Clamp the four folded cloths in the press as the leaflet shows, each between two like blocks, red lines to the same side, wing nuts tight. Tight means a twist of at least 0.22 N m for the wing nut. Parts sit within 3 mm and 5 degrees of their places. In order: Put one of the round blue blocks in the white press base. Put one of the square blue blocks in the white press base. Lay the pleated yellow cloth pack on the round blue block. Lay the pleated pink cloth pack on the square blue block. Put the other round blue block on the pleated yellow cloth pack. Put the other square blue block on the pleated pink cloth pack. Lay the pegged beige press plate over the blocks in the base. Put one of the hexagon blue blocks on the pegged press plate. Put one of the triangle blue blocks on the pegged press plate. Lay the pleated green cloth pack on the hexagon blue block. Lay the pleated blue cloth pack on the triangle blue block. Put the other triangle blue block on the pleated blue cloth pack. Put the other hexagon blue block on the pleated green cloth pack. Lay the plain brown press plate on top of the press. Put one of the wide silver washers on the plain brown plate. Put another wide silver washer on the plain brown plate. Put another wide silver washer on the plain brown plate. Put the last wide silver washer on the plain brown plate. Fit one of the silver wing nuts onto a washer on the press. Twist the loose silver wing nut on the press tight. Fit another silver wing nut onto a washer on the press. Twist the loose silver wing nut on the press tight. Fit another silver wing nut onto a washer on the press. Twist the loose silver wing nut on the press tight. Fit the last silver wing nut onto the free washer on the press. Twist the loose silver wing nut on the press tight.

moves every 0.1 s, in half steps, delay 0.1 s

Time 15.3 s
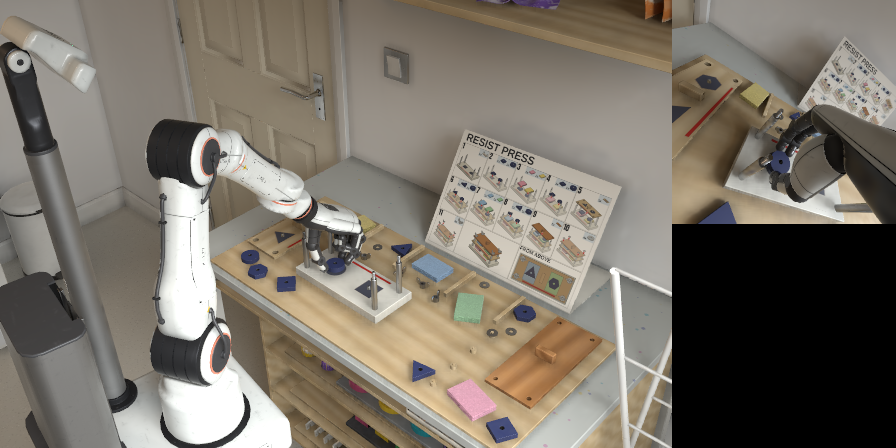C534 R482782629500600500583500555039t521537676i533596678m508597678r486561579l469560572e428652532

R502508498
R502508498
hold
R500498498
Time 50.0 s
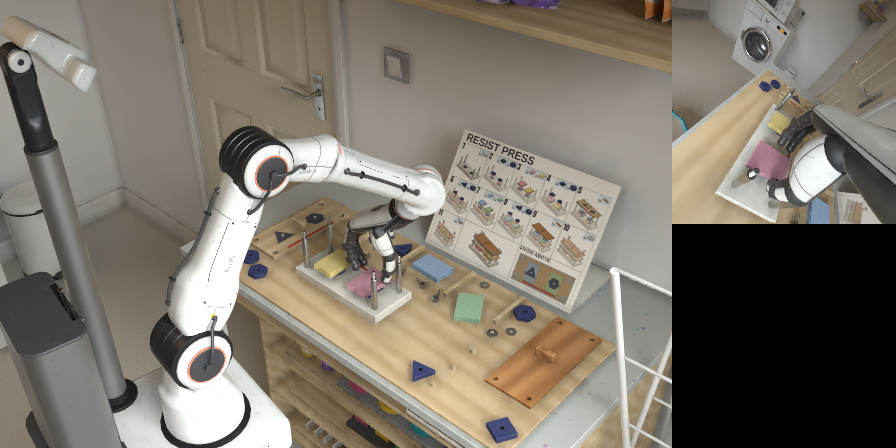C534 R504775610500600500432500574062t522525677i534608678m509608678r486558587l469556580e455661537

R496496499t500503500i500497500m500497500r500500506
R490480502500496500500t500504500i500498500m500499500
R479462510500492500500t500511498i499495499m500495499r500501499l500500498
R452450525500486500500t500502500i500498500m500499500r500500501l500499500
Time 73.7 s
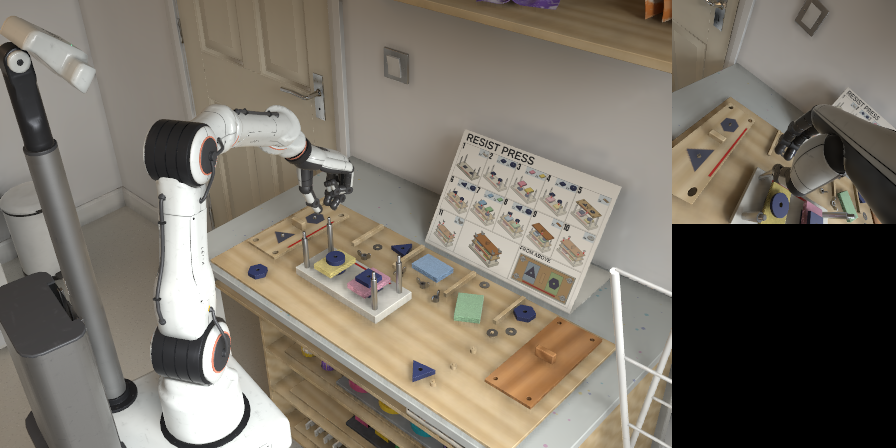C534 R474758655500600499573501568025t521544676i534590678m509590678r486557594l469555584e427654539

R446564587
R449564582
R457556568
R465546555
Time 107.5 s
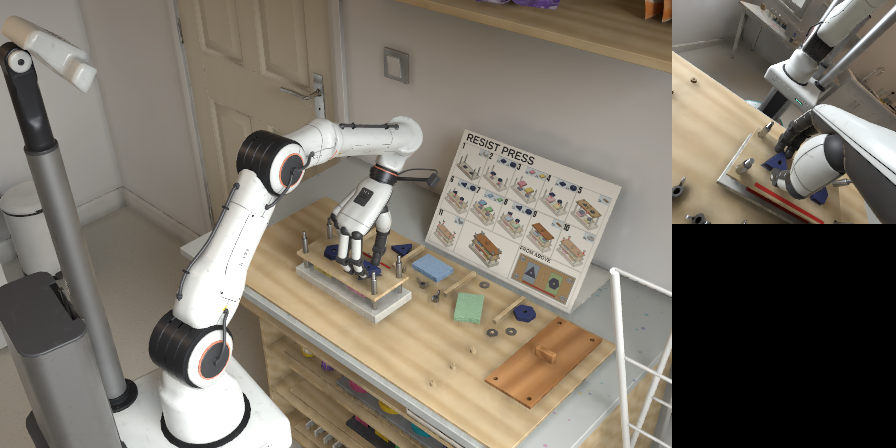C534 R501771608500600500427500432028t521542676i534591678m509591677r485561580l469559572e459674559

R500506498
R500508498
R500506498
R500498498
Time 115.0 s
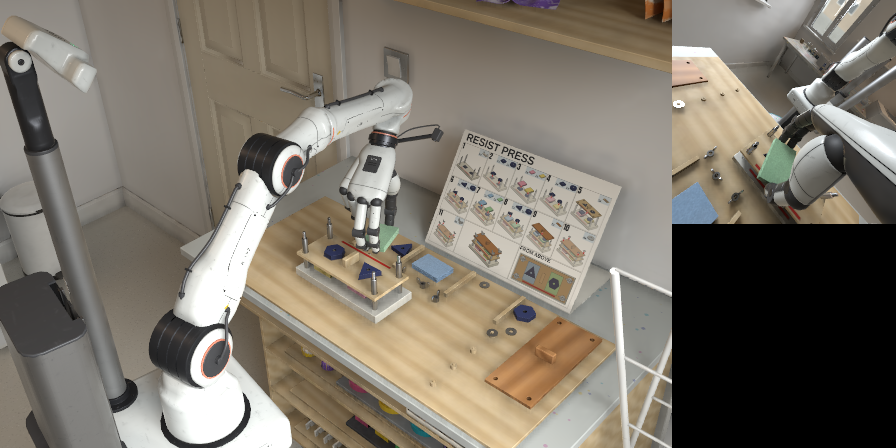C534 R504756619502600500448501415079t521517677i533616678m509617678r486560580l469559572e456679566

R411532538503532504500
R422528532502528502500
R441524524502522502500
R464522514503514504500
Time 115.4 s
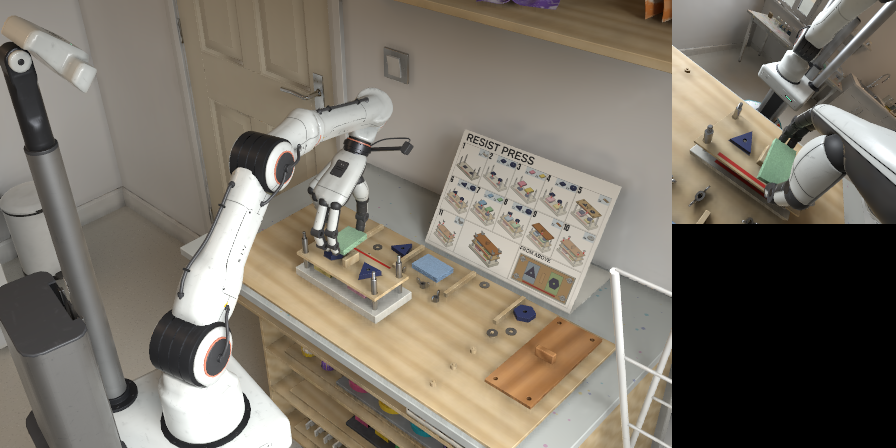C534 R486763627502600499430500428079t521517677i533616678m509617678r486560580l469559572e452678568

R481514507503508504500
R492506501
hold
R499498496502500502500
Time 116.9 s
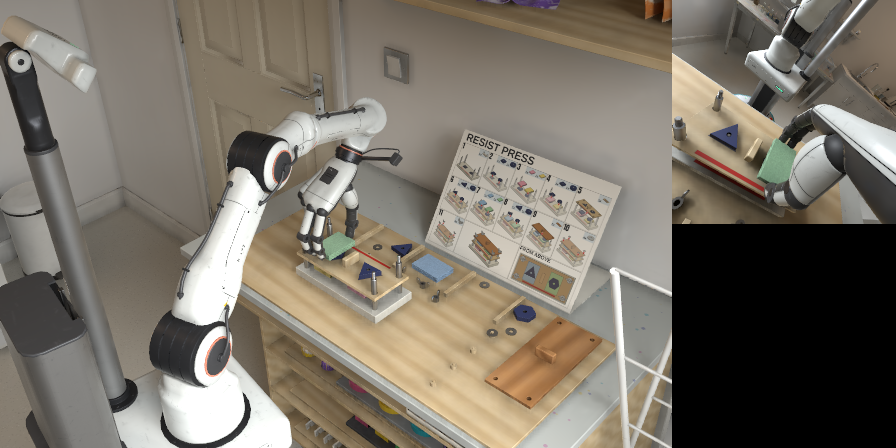C534 R482769629500600500427500432079t522517677i533617678m509617678r486561579l469559572e453679569

R499506496
R499498496
hold
hold
hold
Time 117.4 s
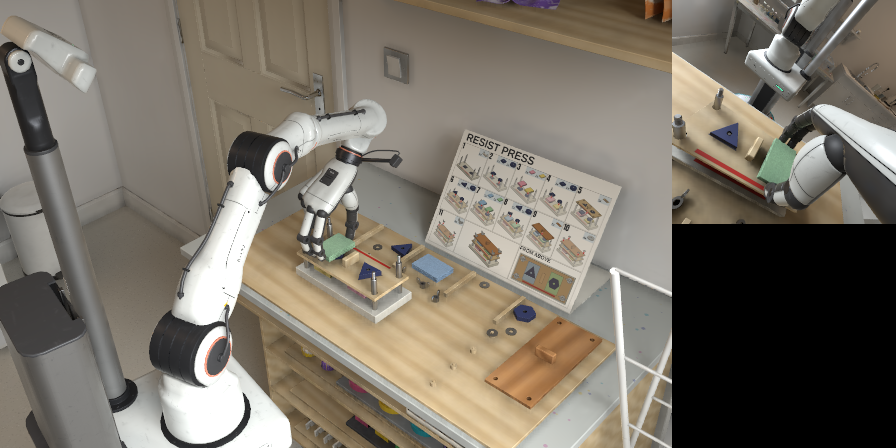C534 R482769629500600500427500432082t522515677i533618678m509618678r486561579l469559572e453679569

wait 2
Rt501514499i500493500m500493499
Rt500504500i500498500m500498500
Rt500499500i500501500m500501500
R500498498t500499500i500501500m500501500
Rt500499500i500502500m500502500
R500494498t500498500i500502500m500502500
R502480498500498500500t500496500i500504500m500504500
R508466499500492500500i500502500m500503500r500500501l500500501
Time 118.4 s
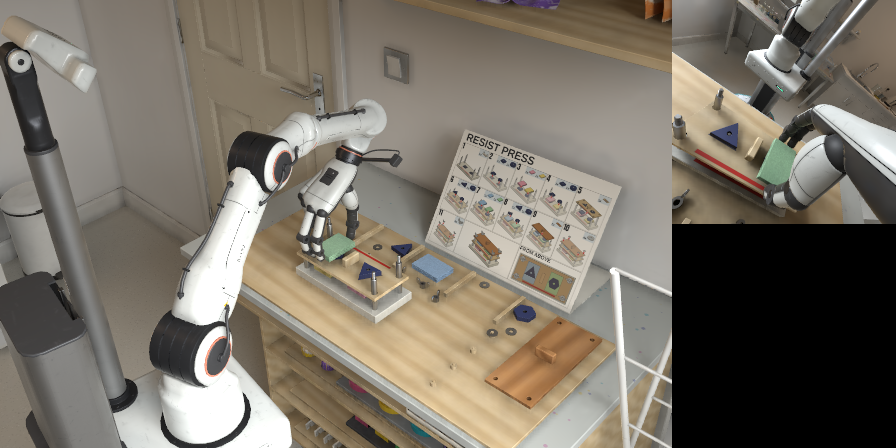C534 R483767629500600500427500432087t522513677i533620678m509621678r486561579l469559572e452679569

R532462498500476500500m500501500r500499502l500499502
R559470500500460500500r500497509l501497508
R578484503500452500500r500498506l501498505
R586496503500448498500r500496506l501497505
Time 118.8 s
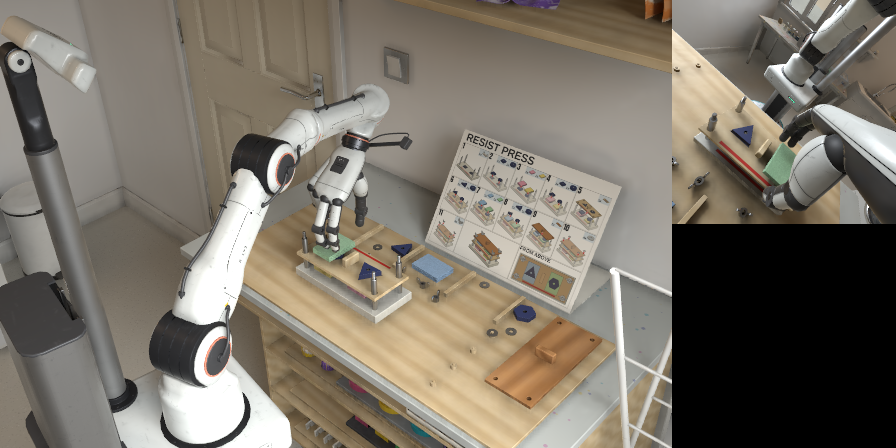C534 R494761630499600501447501415090t522511677i533621678m509622678r486558587l469556578e455683572

R588502503498446498500r500498505l501498504
R590500503498444498500t500501500
R592500504499444496500r500500503l501500503
R590498505501444496500r500501502
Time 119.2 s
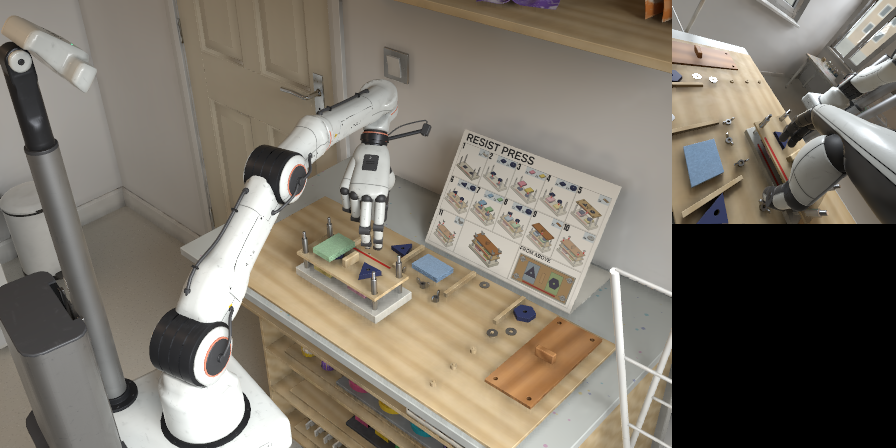C534 R513761631499600500486500401089t522511677i533621678m509622678r486556591l470554583e459692576

R590498505501444496500r500501502l500501502
R592498504501444496500
R590506505501446496500
R584518504501446496500
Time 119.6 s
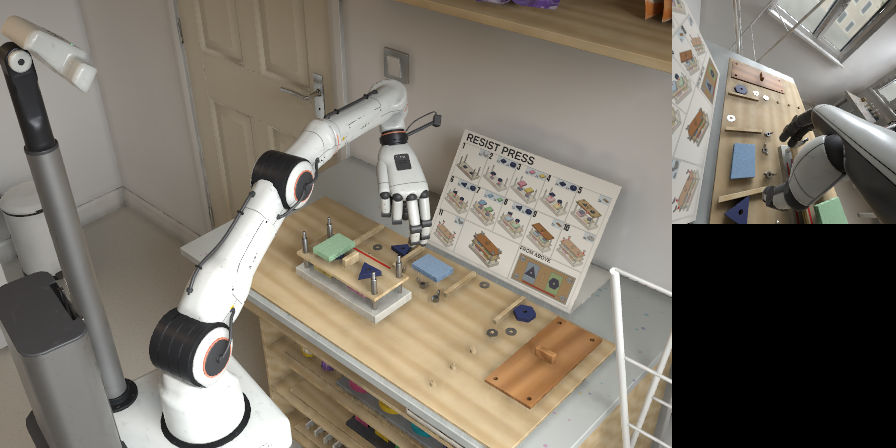C534 R535763632499600499532500405089t522511677i533621678m509622678r486557593l470555584e462694576

R565542501501446496500
R539562501503448495500
R516566501503460495500
R504558499504474497500
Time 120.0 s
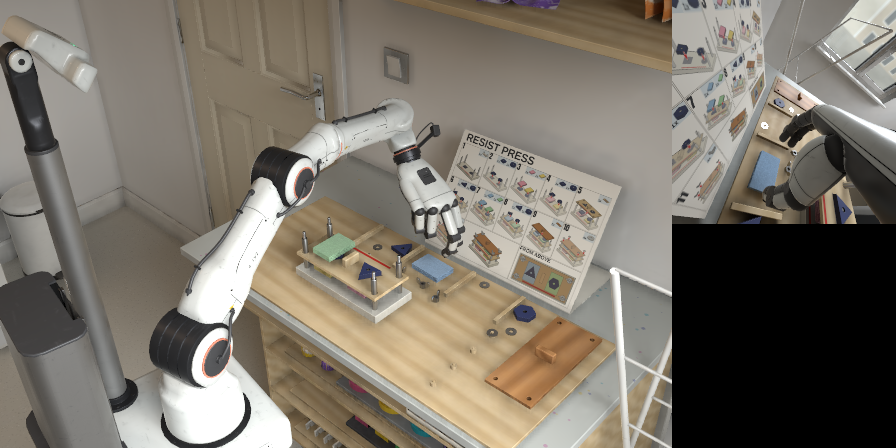C534 R542774632499600499560500420089t522511677i533621678m509622678r486557593l470555585e461689573

R500544498504488497500
R500530498502496498500
R500514498
hold
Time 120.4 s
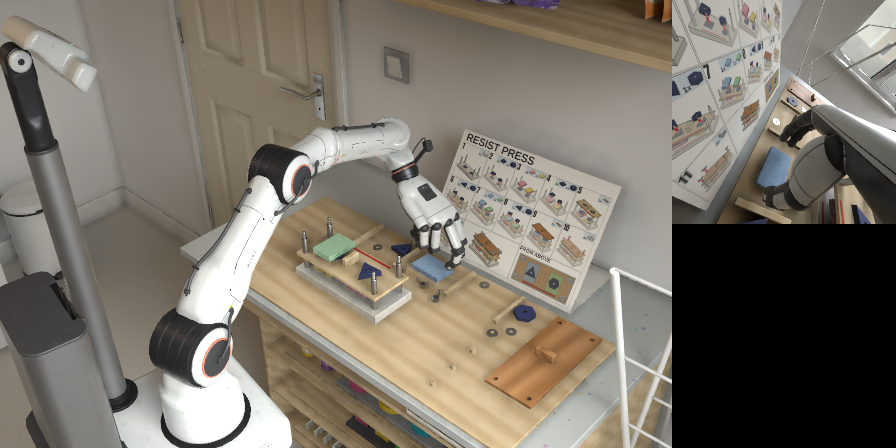C534 R542781632500600500564500423089t522511677i533621678m509622678r486557593l470555585e461688572

hold
hold
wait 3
R500516498
R500532498
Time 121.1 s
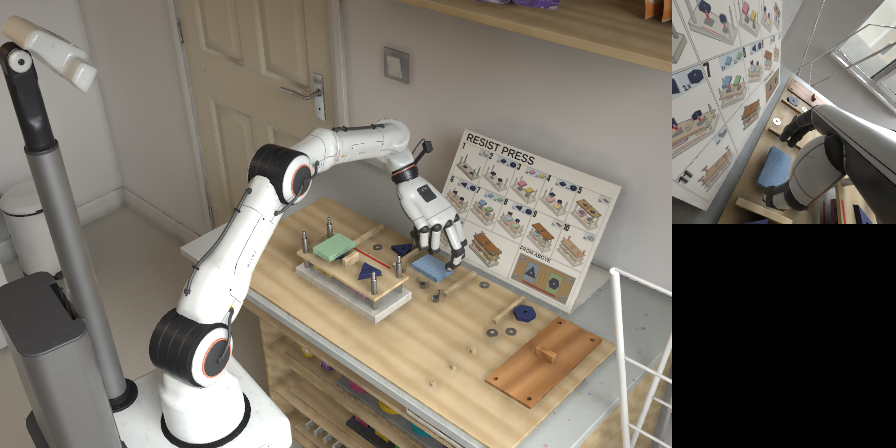C534 R542784632500600500564500423089t522511677i533621678m509622678r486557593l470555585e461689573

R498534498
R498524498502498498500
R499512496
R499502496
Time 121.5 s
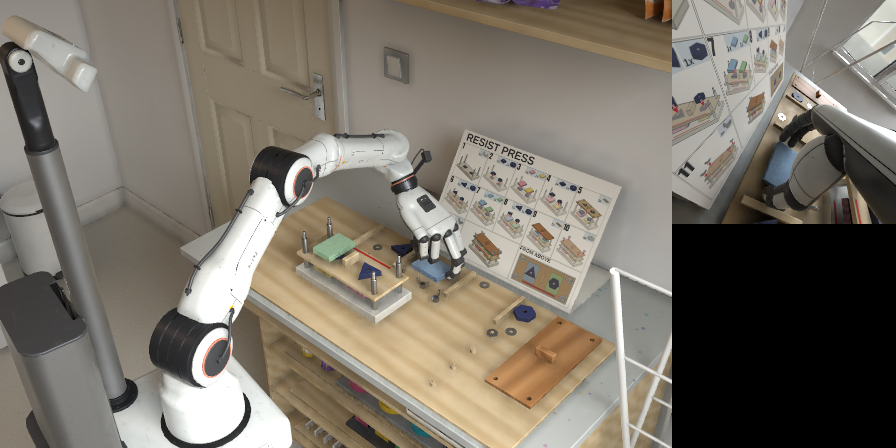C534 R542789632501600500565499424089t522511677i533621678m509622678r486557593l470555585e461690573

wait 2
Rt500502500i500497500m500497500
Rt500504500i500495500m500495500
Rt500504500i500495500m500495500
Rt499504500i500495500m500495500
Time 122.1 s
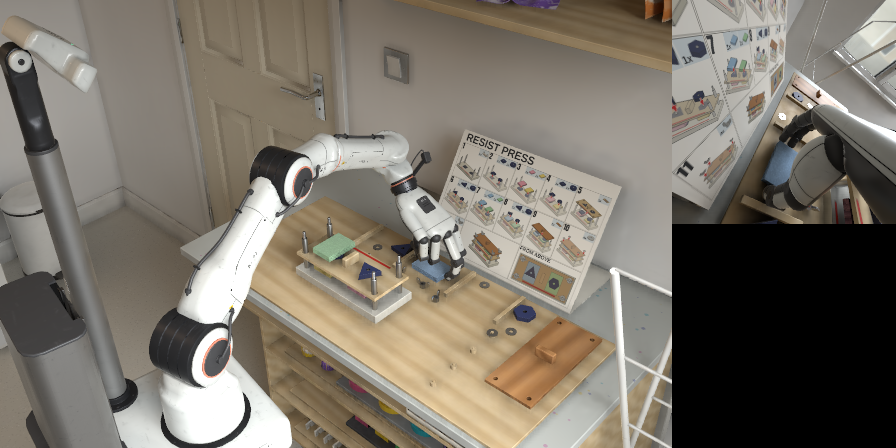C534 R542789632501600500565500424083t522514677i533617678m509618678r486557593l470555585e461690573

Rt500505500i500498500m500498500
Rt501519499i500492500m500492499r500501497l500501497
Rt502531496i499487499m500487497r500500496l501501496
Rt502534494i499484498m500484496r500500496
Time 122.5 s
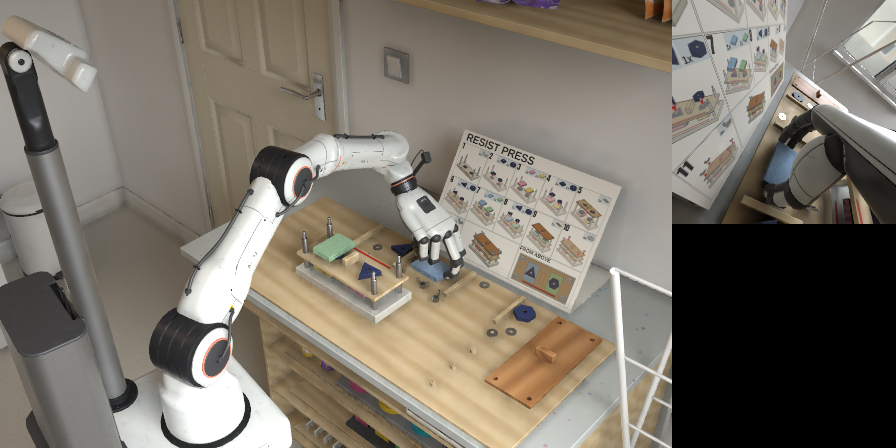C534 R542789632501600500565500424079t522516677i534616678m509616678r486558591l470556582e461690573

Rt502533495i499482498m500482496r500500496l501501496
Rt501529496i499483498m500484497r500500496
Rt501526497i499486499m499486498r500501496l500501497
Rt501523497i499488499m499488498r499501496l500501497
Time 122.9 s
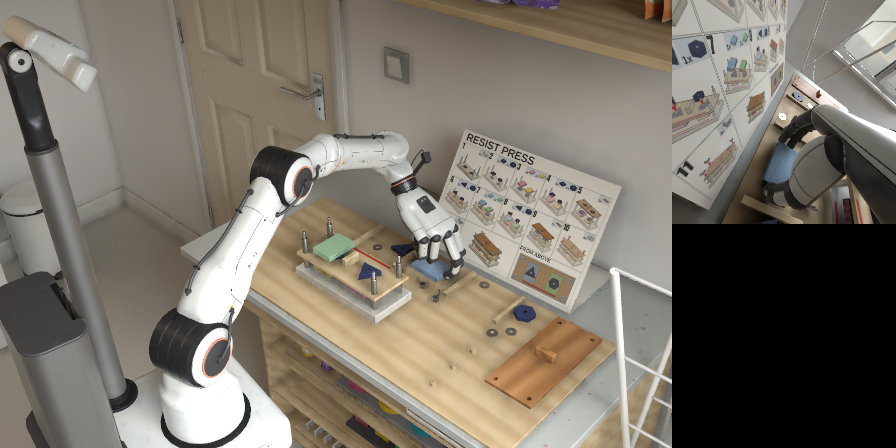C534 R542789632501600500565500424078t522516677i534616678m509616678r486558585l470558577e461690573

Rt501521498i499489499m499489498r499501496l500501497
R500494498t501518498i499490499m500490498r500501496l500501497
R499478496i499491499r500501497l500501497
R497458496500496500500t501517498m500491498r500502498
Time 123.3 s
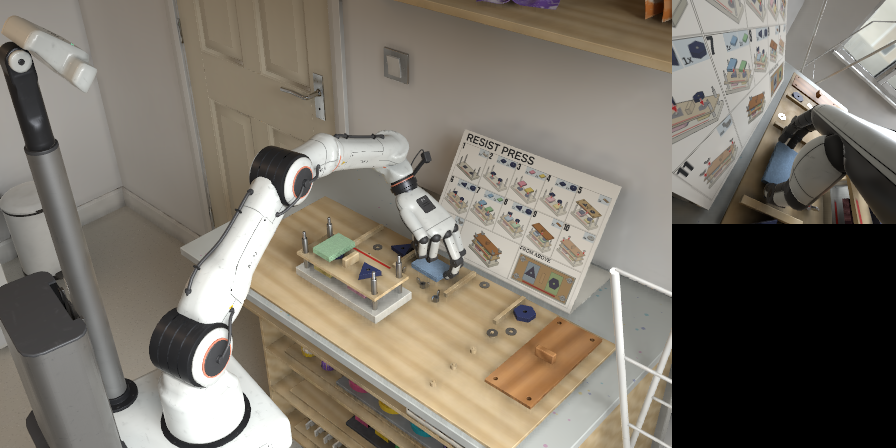C534 R542787632501600500565500424079t522516677i534616678m509616678r486559581l469559574e461689573

R488442492500480500500r499502498
R477438486500462500500t501518499
R464438480500454500500t501519499
R455444475500452500500
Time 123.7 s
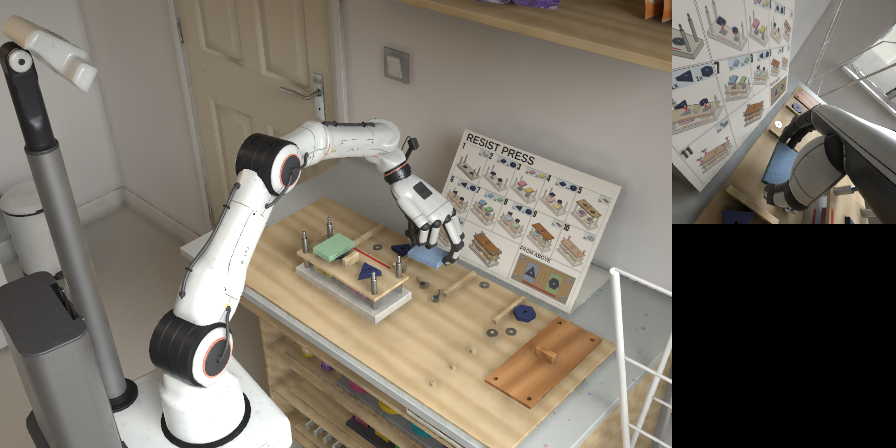C534 R536773630501600500584500445079t522515677i534615678m509615678r485560580l469559573e454675564

R452450472500452500500
R450450468500452500500t501520498i499491499m500491498r500501499
R448454468500452500500
R448454470500452500500t501521498
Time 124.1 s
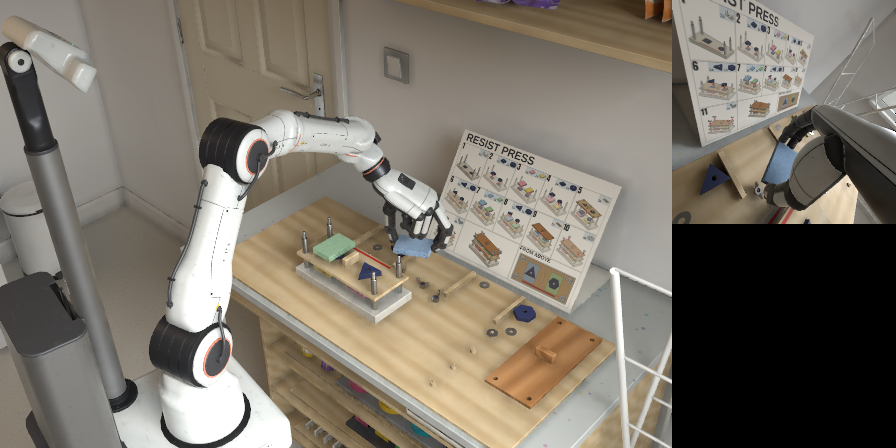C534 R527765625501600501597499476079t522515677i534615678m509615678r486561579l469559572e442660547

R448454470500452502500m500491499
R448454470500454502500
R446456469500452502500
R444460467500452502500
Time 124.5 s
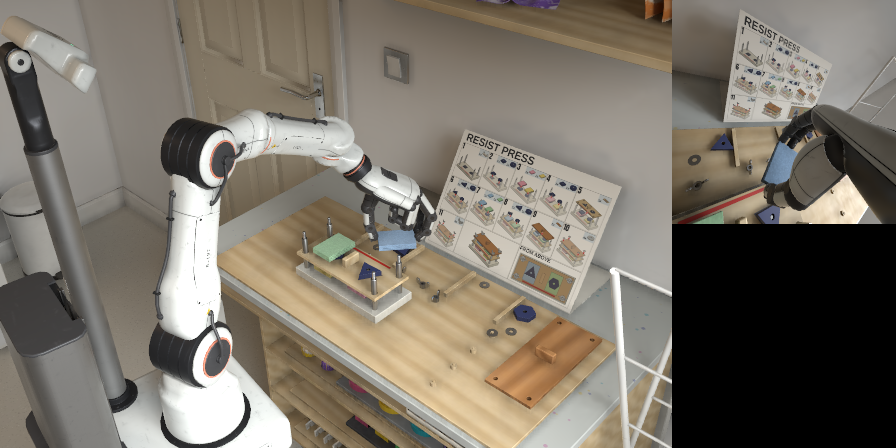C534 R515755619501600500599499513079t522516677i534616678m509616678r486561579l469559572e430652528

R444470467500452502500
R441486466500452502500t501519498
R448514470498452502500
R459538477498454502500
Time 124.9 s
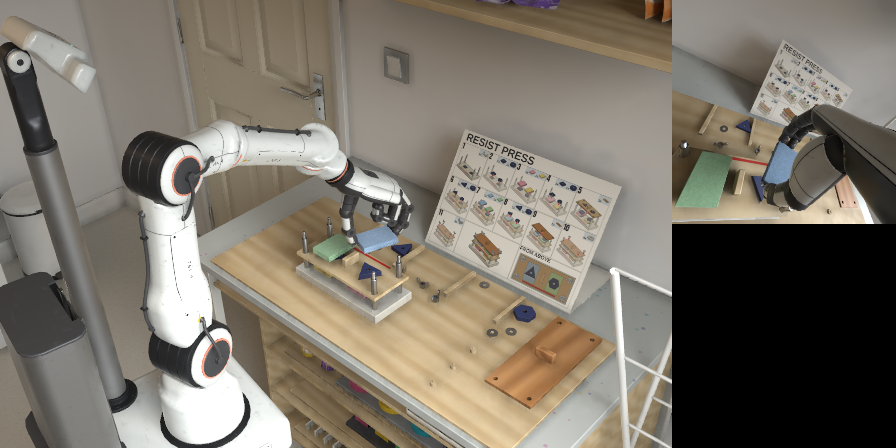C534 R503753612501600500587499548079t522516677i534616678m509616678r486561579l469559572e421650513

R477552486500460502500
R493552493502468502500
R501544496500482502500
R502534498
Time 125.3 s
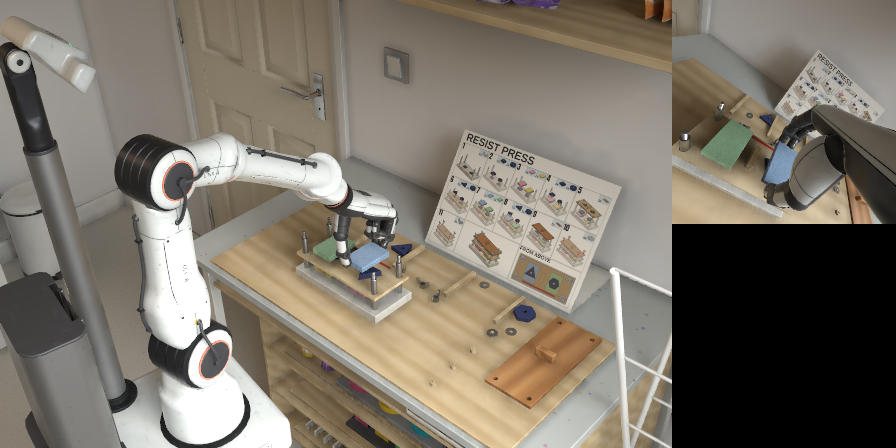C534 R499764610501600499573500568079t522516677i534616678m509616678r486561579l469559572e421650513

R500518500
R500506498
hold
hold
hold
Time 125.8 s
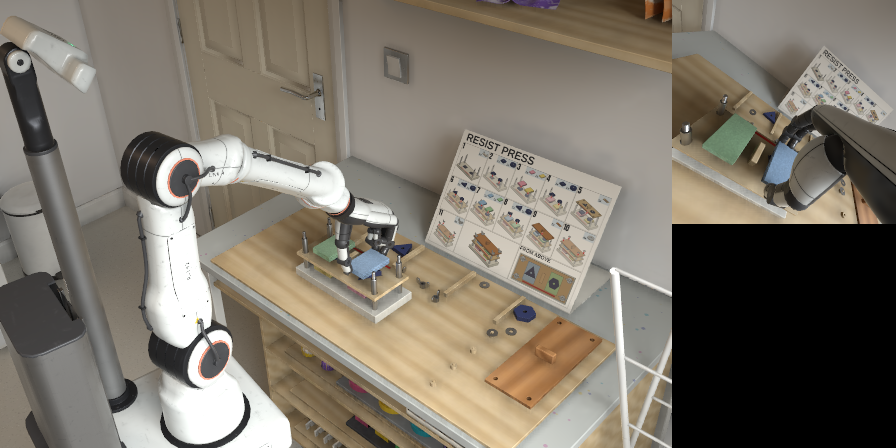C534 R499766610501600500573500568079t522516677i534616678m509616678r486561579l469559572e422650515

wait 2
R500500500
R500504500502500502500
R502508498
R501510496
R500510498
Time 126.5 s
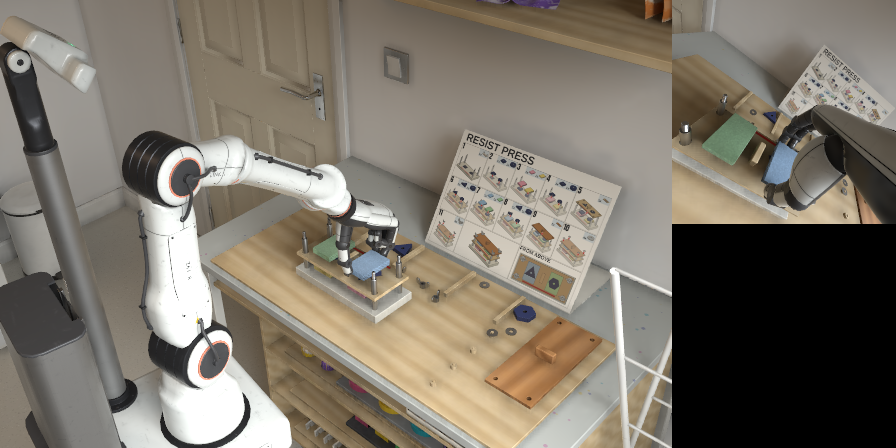C534 R500768610500600500573500568079t522516677i534616678m509616678r486561579l469559572e423650515

R500510498
R500508498
R500498498
hold
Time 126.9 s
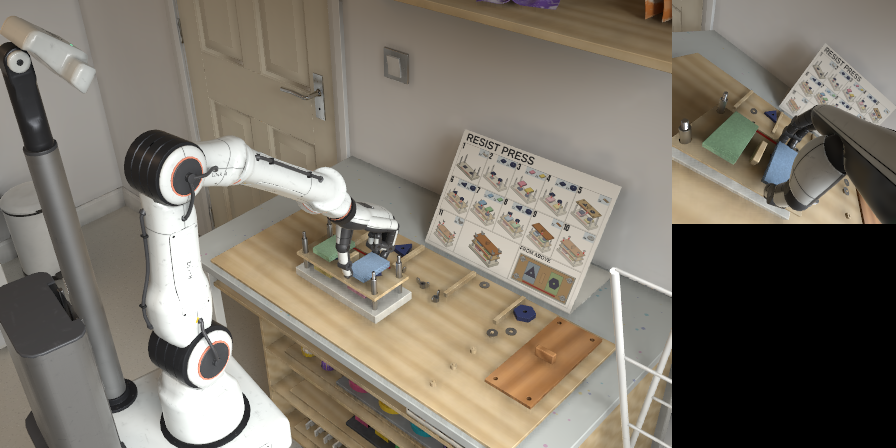C534 R500769610500600500573500568079t522516676i534616678m509616678r486561579l469559572e423650516

hold
hold
Rt502519499i499491500
hold
Rt502515499i500492500m499492499
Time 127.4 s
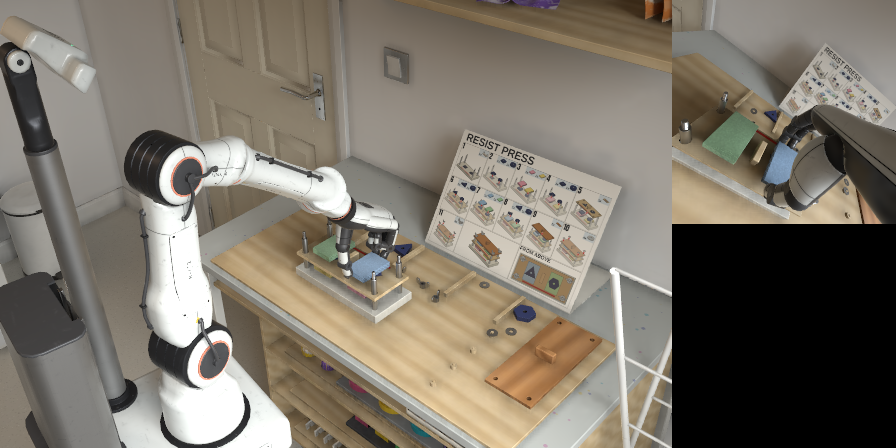C534 R500769611500600500573500568079t522516677i533616678m509616678r486561579l469559572e423650516

Rt500506500i500497500m500497500
Rt499500500i500500499m500501500
Rt499499500i500501500
Rt499499500i500502500m500502500
R500498498t500498500i500502500m500502500
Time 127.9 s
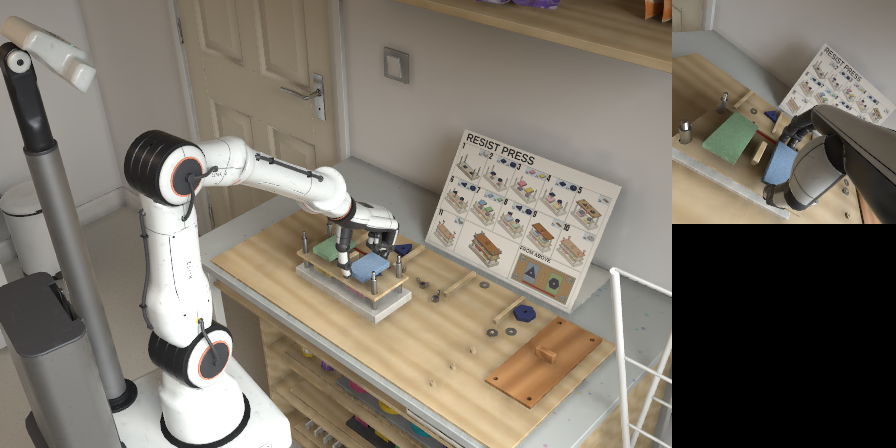C534 R500769611500600501573500568083t522513677i534618678m509617678r486561579l469559572e423650516

R500496498t500496500i500505500m500505500r500499501l500499501
R500486498i500504500r500498506l501497504
R500476498t499498500r500498505l501497508
R500474498t499500500r500498509l500499506
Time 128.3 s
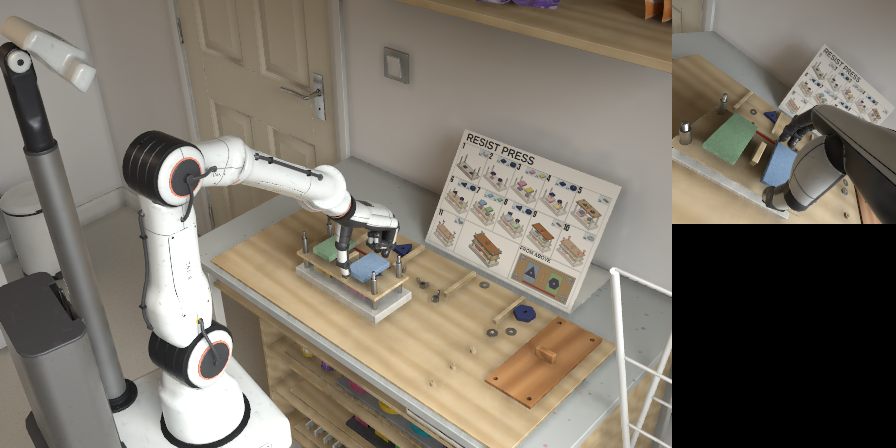C534 R500766610500600501573500568091t522510677i534622678m509622678r486559584l469556577e422650515

R500480498l500500503
R500488500t500501500r500499507l501500502
Rr500500503l501500502
R500498498r500500503l501500502
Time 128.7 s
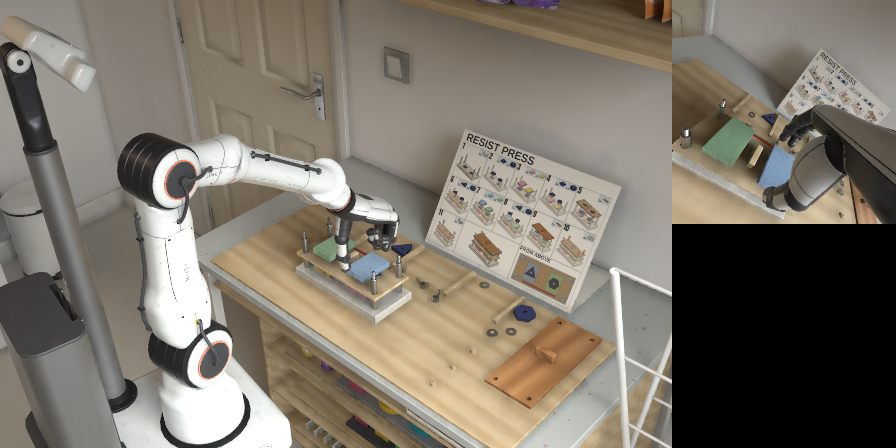C534 R500764611500600500573500568091t521510677i534622678m509622678r486557592l469556582e421650514

Rl500500503
R502498500t500502500i500497500m500498500l501499503
R508496513t500507500i500492500m500492500
R517492528t500511500i500488500m500488500
R532492553t500511500i500488500m500488500
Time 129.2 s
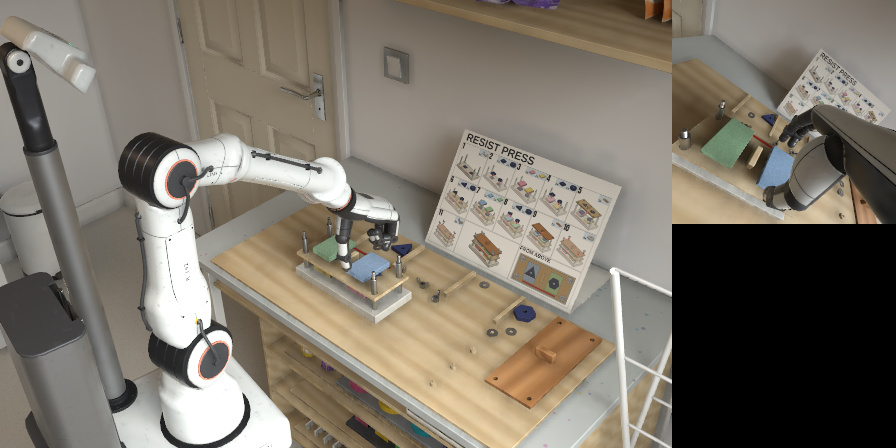C534 R501763613500600501573500568081t521515677i534616678m509617678r486557594l470555585e423650516

R544494576t500510500i500488500m500488500
R554496590t500510500i500495500m500495500
R559494595t500508500i500495500m500495500
R560496597502498498500t500504499i500496500m500496499r500500499l500500499
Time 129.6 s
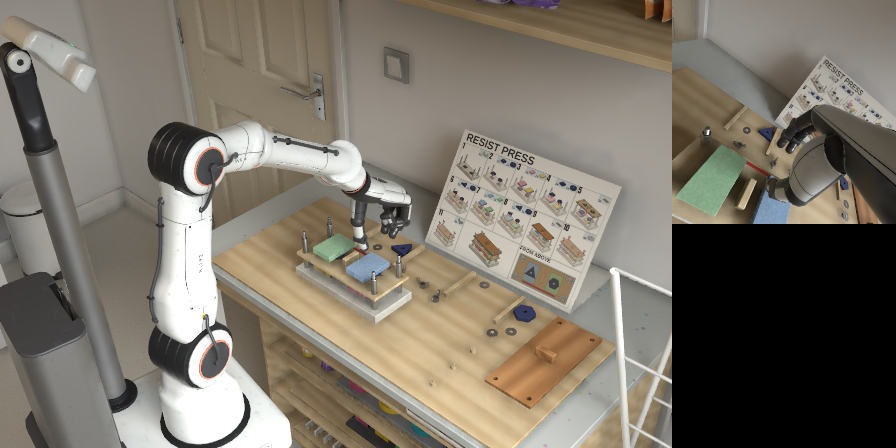C534 R511762630499600500573501568055t521528677i534604678m509605678r486557594l470555585e435653532

R557502594t500499500i500499500m500498500r499500500l500501500
R548530579t500504499i500498499m500498499r500500499l500500499
R537560559t501514498i499494499m500494499r500501496l500501497
R519574529t500501500i500500501m500499500r501500500l501500500
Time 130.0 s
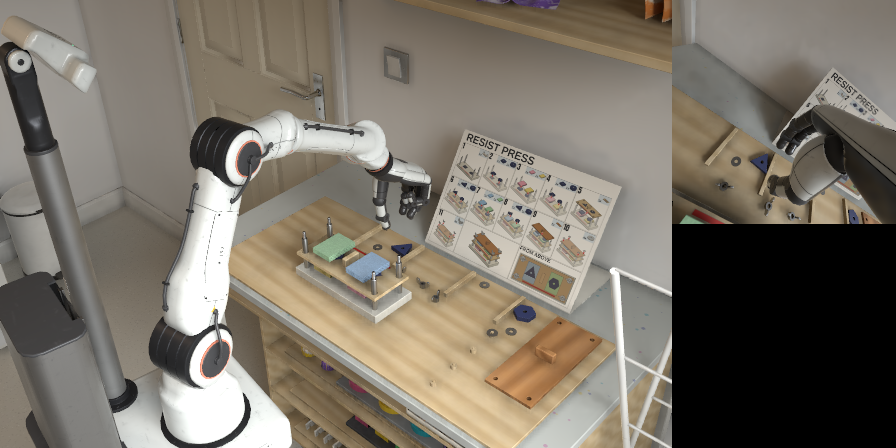C534 R522767648499600498572502569047t522532676i534600677m509601677r486557593l470556584e447662548

R505568507i500502501m500502501r500500502
R499548496l500500502
R499534496l500500501
R502516498
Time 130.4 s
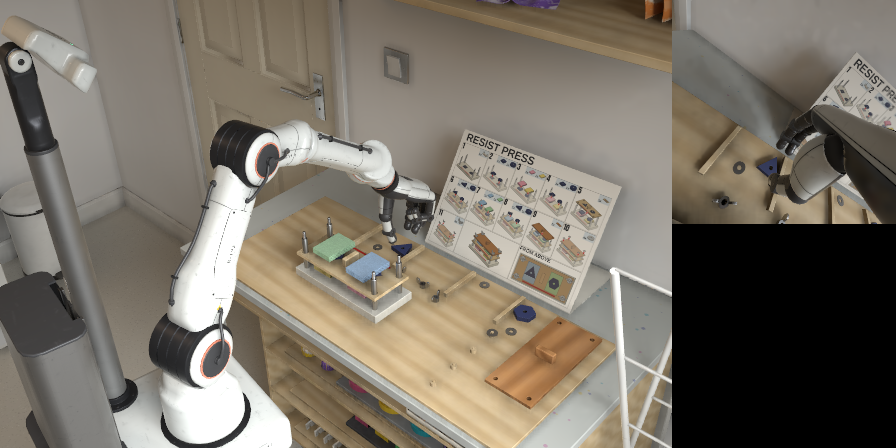C534 R524780651500600500572500569048t521532676i534601678m509601678r486557594l470556584e450665552

hold
hold
hold
R499498496
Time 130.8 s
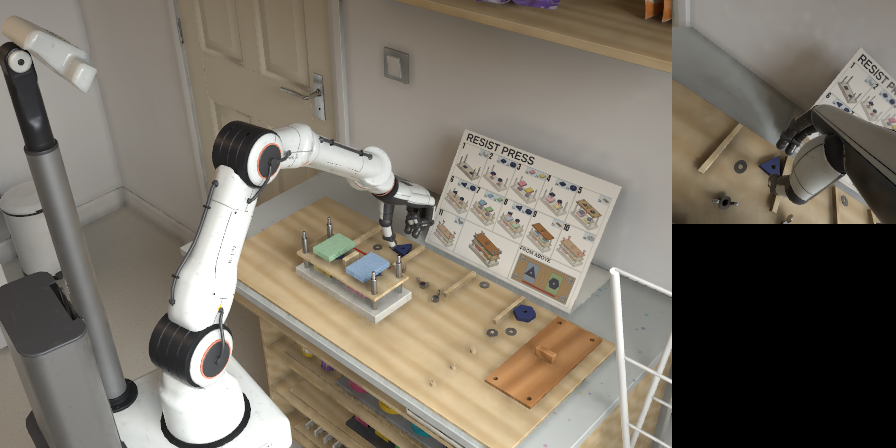C534 R524782651500600500573500569049t521532676i534601678m509601678r486557594l470556585e450666552

hold
hold
R499516496
R499532496500502500500
R499536496
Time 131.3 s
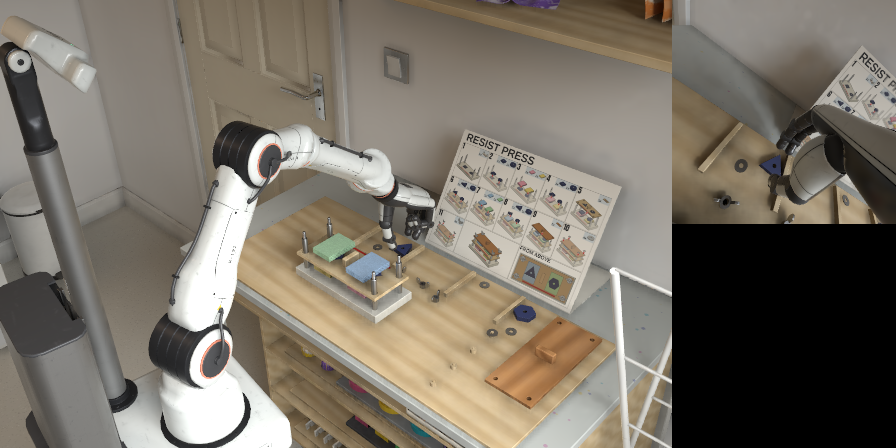C534 R524786651500600500573500568049t521532676i534601678m509601678r486557594l470556585e451667554

R498526498
R497514496
hold
Ri500501500
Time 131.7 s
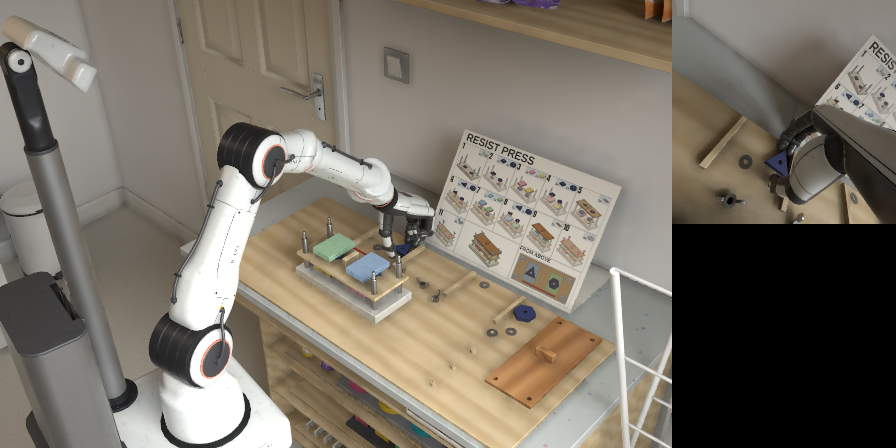C534 R524789651500600500573500568049t521532676i534601678m509602678r486557594l470556585e451668555

hold
Rt500502500i500497500m500497500
Rt500508500i500491500m500491500
Rt500511500i500488500m500488500
Rt500512500i500494500m500495500
Rt500506500i500495500m500495500
